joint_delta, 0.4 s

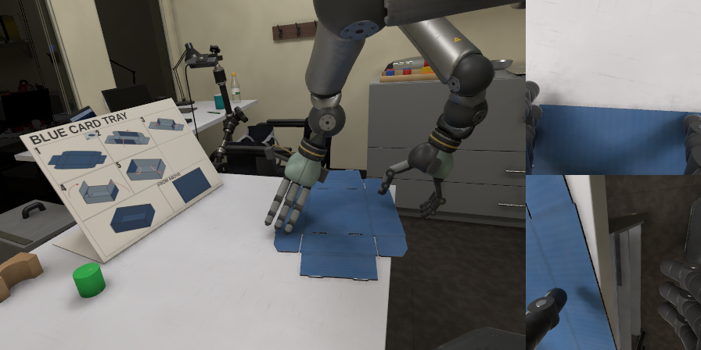R joints 97 -8 -131 128 -70 -38 43, 351 -35 756, 42 1 -91, -91 -5 -42, 86, tips 0 -53 145, 23 51 147, 0 51 147, -23 51 147. L joints 88 15 -115 88 -65 -27 -95, 609 92 761, 42 13 -90, 20 -98 -5, 126, tips 0 76 145, 23 -74 147, 0 -74 147, -23 -79 144. Torso joints 680. Base. Camera 345 723 1127, 41 -83 -37, -91 -41 -9

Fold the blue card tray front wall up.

R501501501500500501499501t500500500 L497510517432520630391500t500500499r500514505
